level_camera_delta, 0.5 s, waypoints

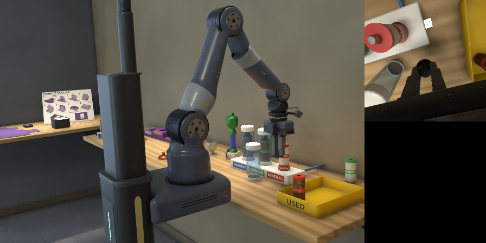R 344 369 1418, 0 100 1, 53 0 -85, 21. Base. Camera 503, -1 16 99, 100 5 0

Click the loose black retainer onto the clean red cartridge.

R524434549500499501480 B500500500
